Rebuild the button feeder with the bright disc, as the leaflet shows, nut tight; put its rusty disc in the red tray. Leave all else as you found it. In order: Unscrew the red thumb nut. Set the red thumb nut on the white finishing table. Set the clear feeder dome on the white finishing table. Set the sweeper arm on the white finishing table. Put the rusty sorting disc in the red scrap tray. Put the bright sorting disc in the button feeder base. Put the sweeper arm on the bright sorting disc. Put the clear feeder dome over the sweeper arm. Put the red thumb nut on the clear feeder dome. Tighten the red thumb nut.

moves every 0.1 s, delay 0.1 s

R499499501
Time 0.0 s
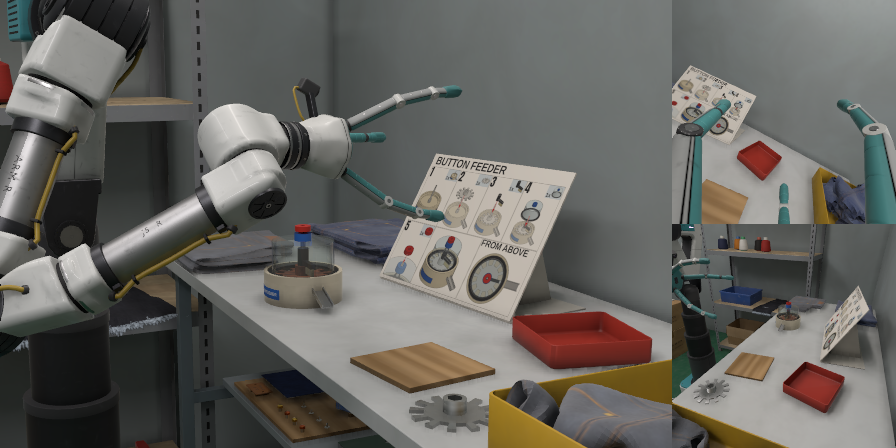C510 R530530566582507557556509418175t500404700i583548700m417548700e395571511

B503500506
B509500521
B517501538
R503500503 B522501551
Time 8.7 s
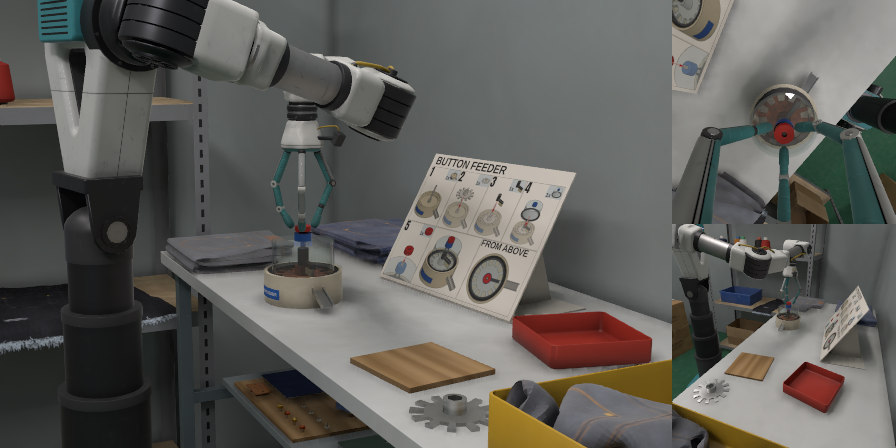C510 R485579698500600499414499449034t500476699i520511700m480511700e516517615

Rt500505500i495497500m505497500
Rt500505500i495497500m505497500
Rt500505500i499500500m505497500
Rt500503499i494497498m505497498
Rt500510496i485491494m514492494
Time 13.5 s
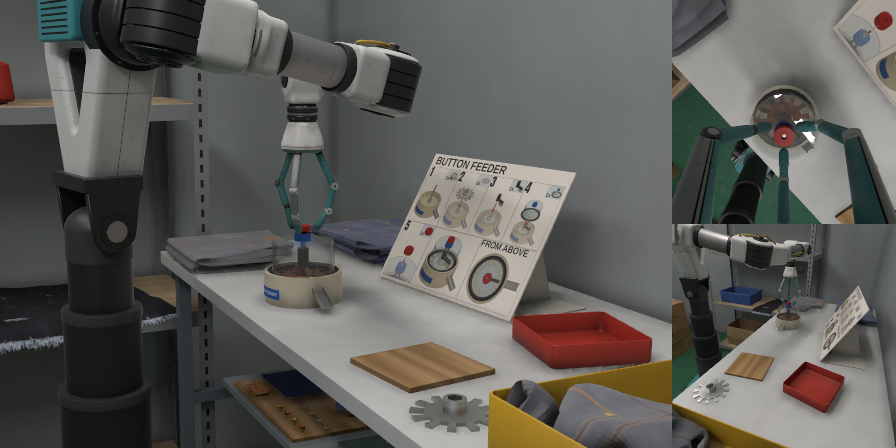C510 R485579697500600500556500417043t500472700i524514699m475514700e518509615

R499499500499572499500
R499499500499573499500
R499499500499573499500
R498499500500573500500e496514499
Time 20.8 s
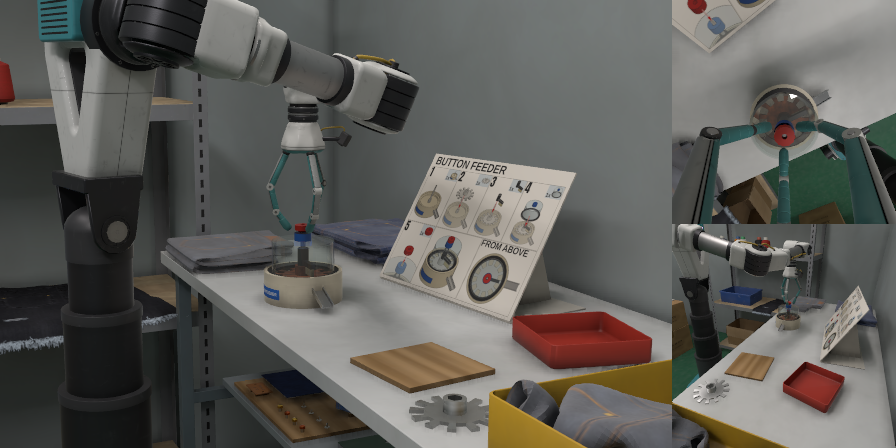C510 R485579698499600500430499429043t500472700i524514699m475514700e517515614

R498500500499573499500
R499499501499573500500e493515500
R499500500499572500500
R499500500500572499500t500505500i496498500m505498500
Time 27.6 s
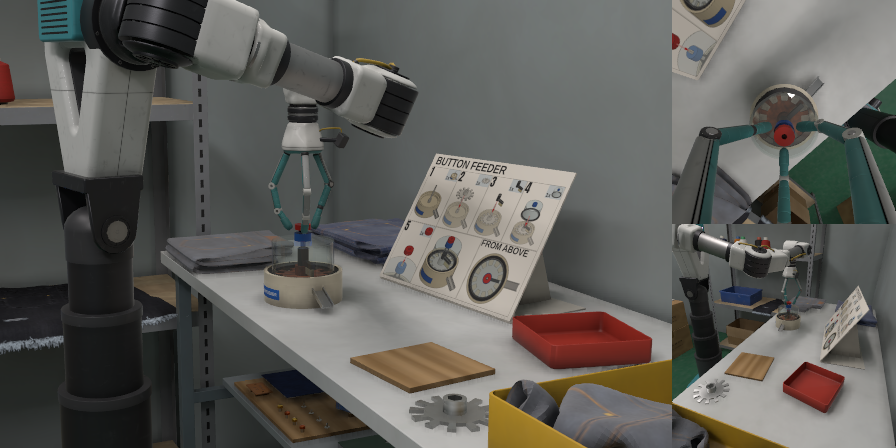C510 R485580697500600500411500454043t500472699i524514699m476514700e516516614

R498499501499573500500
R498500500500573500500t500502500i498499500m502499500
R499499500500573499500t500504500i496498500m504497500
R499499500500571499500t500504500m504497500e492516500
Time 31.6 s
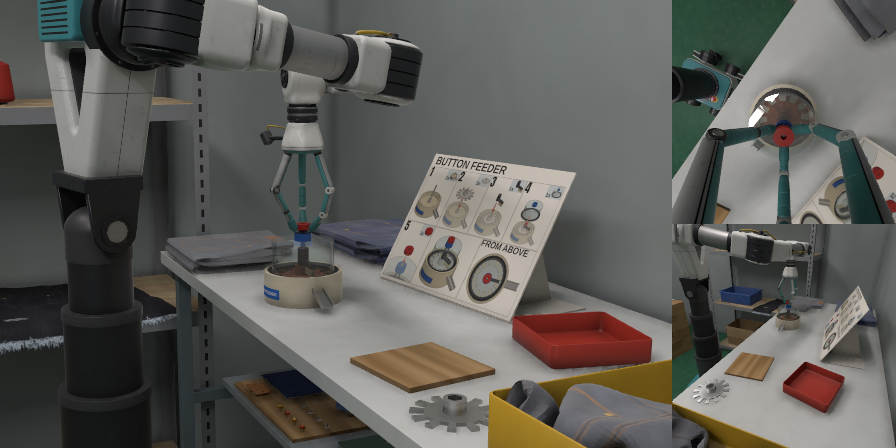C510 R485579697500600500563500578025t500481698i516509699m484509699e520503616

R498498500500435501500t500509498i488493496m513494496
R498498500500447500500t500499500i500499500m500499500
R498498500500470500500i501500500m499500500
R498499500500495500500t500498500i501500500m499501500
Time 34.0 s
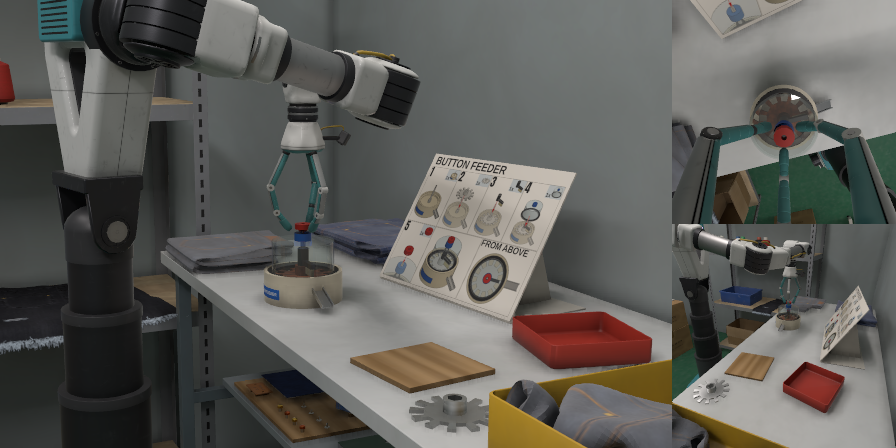C510 R485579697500600500437500422043t500472700i524513699m476514700e517513615

R498499500500571499500
R498499500500571500500
R499499500499571500500
R499500500499571500500e493515500
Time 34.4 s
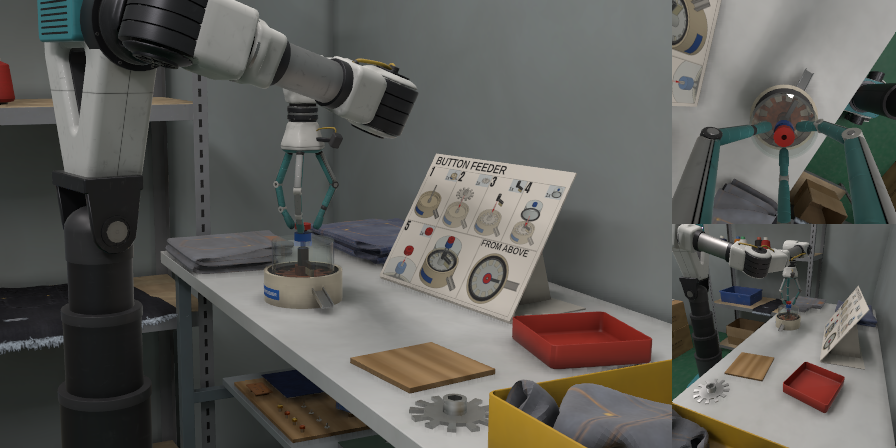C510 R485579697499600500400499491043t500472700i524513699m476514700e516516614

R499499501499570499500t500506500i496498500m505497500
R498500500499570499500
R498499500500564499500t500506500i496498500
R499499500500552500500t500506500i496498500m505497500
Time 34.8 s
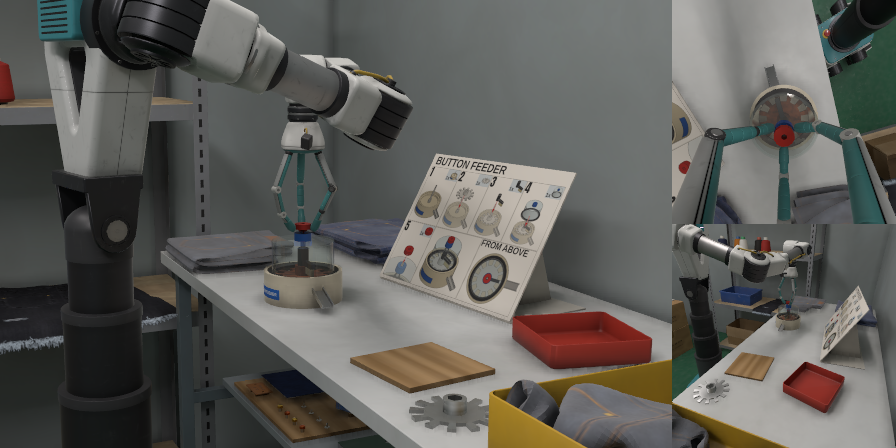C510 R485579697500600500417500556032t500478700i520512699m481511700e514521614

R499499500500535500500t500506500i496498500
R499499500500519500500t500501500i496498500m505497500
Rt500504498i496498499m504496498
Rt500512496i487493496m513491495
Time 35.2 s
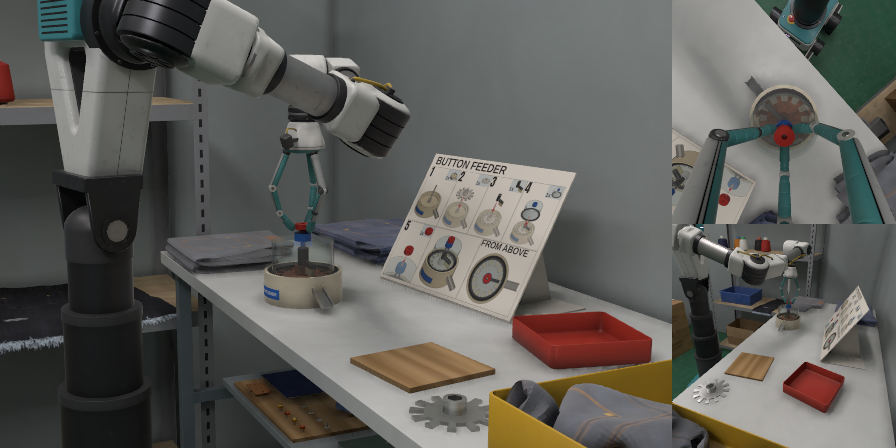C510 R485579697499600500438500579028t500480700i518510700m483511700e513523614

Rt500520493i479488492m521486491
Rt500521492i476486490m524484489
R498499500500498500500t500517495i481489493m519486492
R498499500500490500500t500511497i488492495m512490495
R498498500500479499500t500510497i490493496m511490496
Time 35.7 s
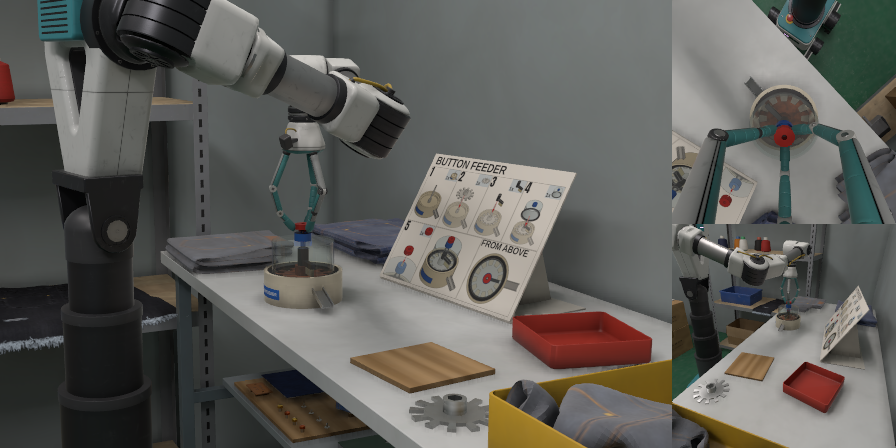C510 R485579697499600500436500577025t500482699i516510699m484510699e513523614

R498498500500462499500t500509497i491493496m510492496
R499498500500448500500i493493497
R499498500500438500500t500509498m510494497
R499498500500434500500i494493498
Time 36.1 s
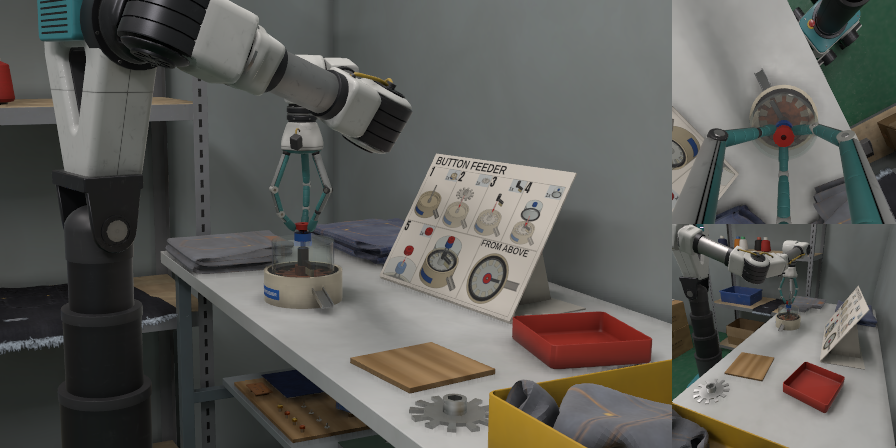C510 R485579697500600500411500545026t500481699i516511699m483509699e515519614

R499498500500432500500m510494497
R499498500500431500500t500508498i495493498e504490501
R499498500500431500500
R499498500500431500500
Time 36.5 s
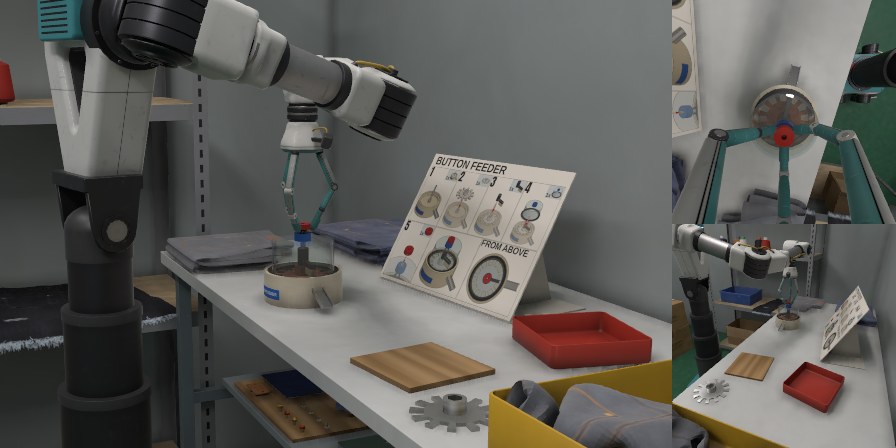C510 R485579697500600500405500470026t500481699i517511699m483510700e516515615

R499498500500431500500
R499499500500431500500i494492497
R499498500500431501500
R499498500500432501500t500509498i493491497m511493496
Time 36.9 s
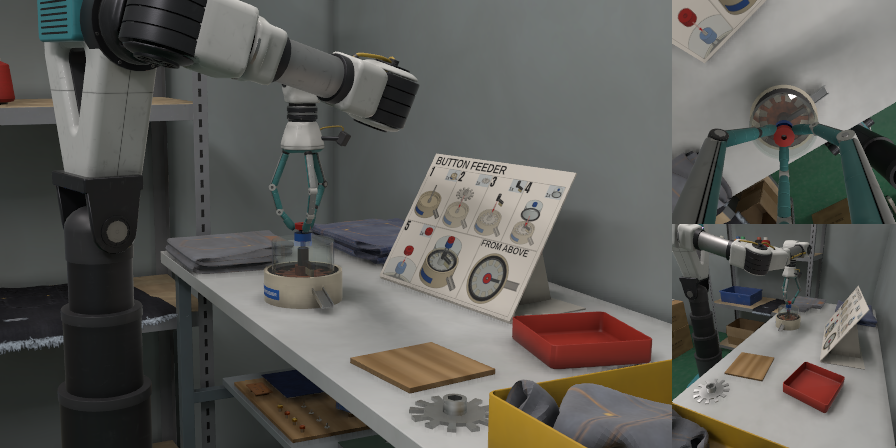C510 R485579697500600499462500407026t500481699i517511699m483510700e518511615

R499498500500432501500t500510497i492491496m513492495
R499498500501431500500t500509497i493492497m511494496
R499498500501431500500t500508498i494493498m510494497
R499498500501431500500t500509497i493492497m511493496
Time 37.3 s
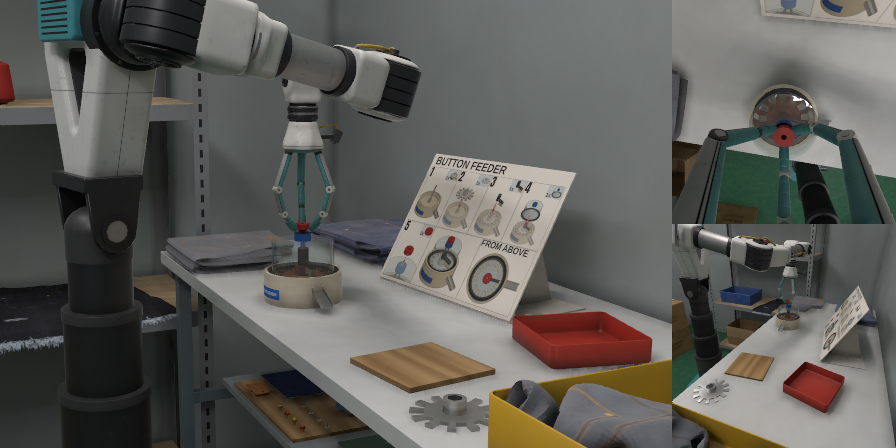C510 R485579697500600500528500404026t500481699i517510699m483510700e519508615

R499498501500431500500t500508498i495493498m509494497
R499498501500431500500t500509497i494492497m511494496
R499498500500431500500t500508498i495493498m509494497e501496500
R499498500500432501500t500509497i494492497m511494496
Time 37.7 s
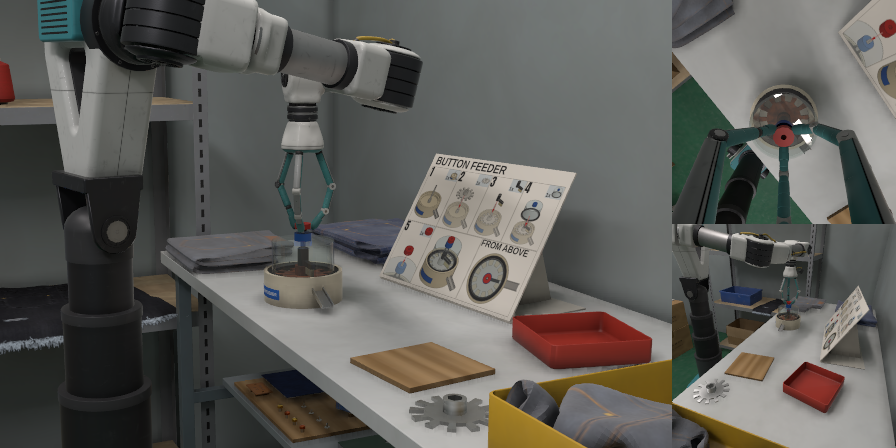C510 R485579697500600500592500461026t500481700i517510699m483510700e519505615

R499498500500432501500t500510497i493491497m512493496
R499498501500431500500t500508498i495493498m509495497
R498498501501431500500
R498498500501431500500m509494497
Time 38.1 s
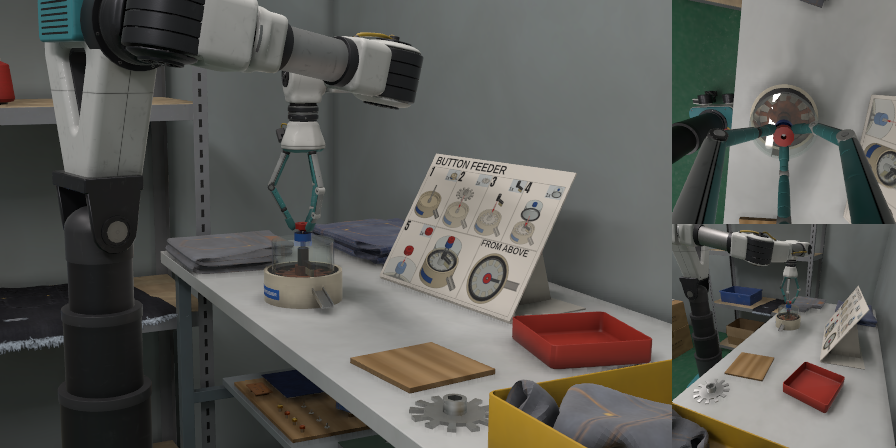C510 R485579697500600500593500537026t500480700i517509699m483510699e520503615

R498498500500431501500t500510497i493493497m510494496
R498498500500433500500t500509498i494493498m508494497
R498498500500443500500
R498499500500457500500i492494497m508493497
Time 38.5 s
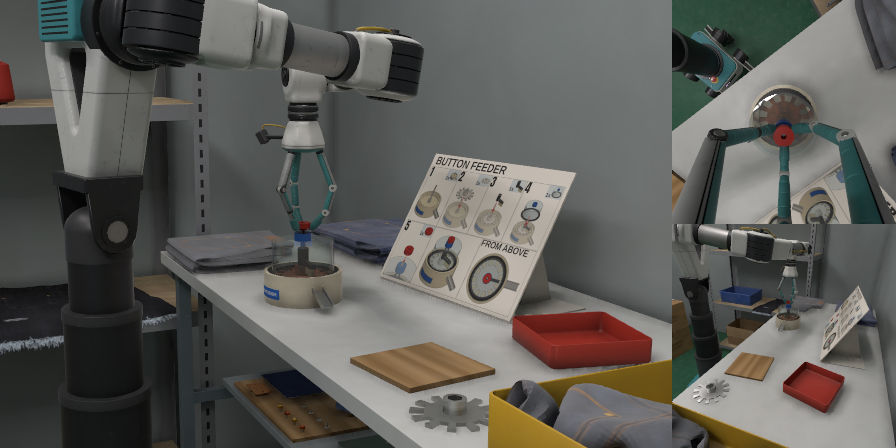C510 R485579697500600500550500586026t500480700i518509699m484510699e520501615

R499498500500474500500t500511497i491493496m509492496
R499497500t500510497i492494497m508493497
R499496500t500508498i494495498m507494498
hold
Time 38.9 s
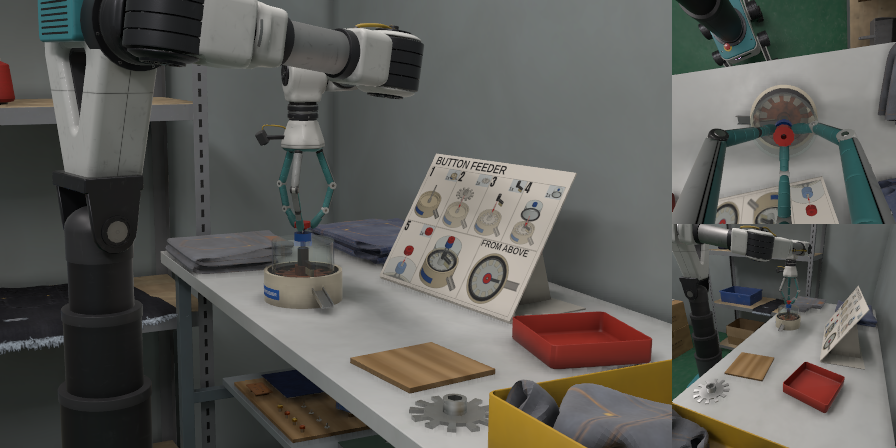C510 R485578697500600500522500598026t500481700i517509699m484510699e520500615

hold
Rt500509497m507493497
R498499500
hold
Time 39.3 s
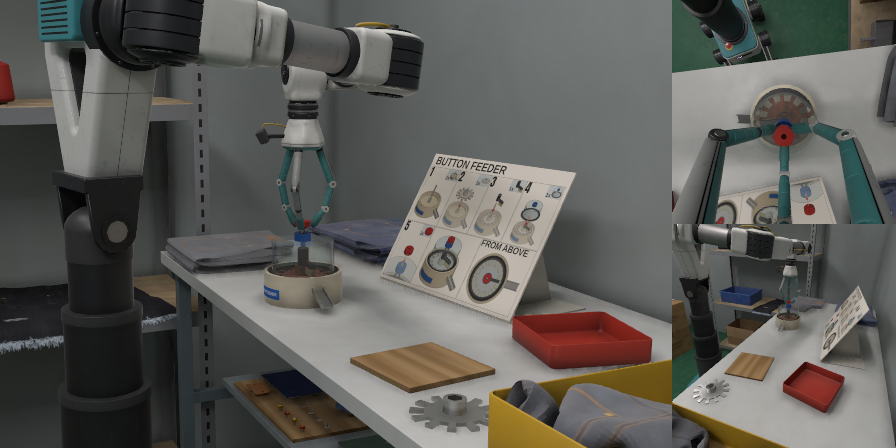C510 R485578697500600500522500598026t500481700i518509699m484510699e520500615

R498496500
R499489500
R507482500500504500500
R522479499500511500500
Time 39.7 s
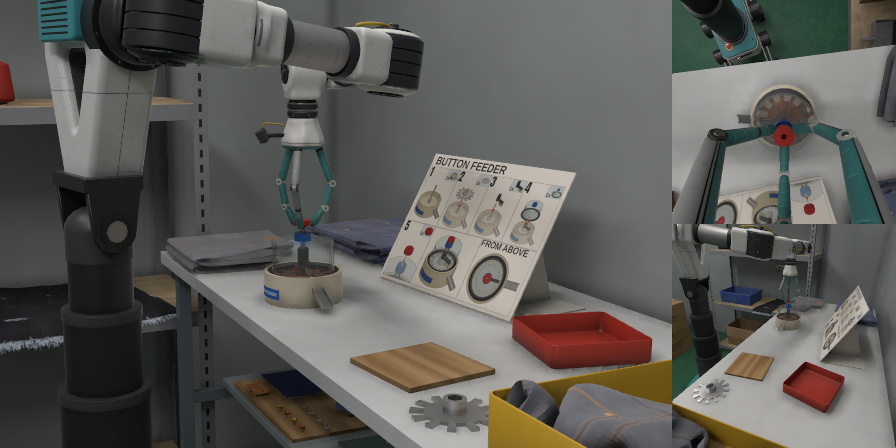C510 R485575697500600500523500597026t500481699i518509699m484510699e520499615

R540482497500518500500
R556489496500522500500
R565496495499524500500
R567503496499525500500
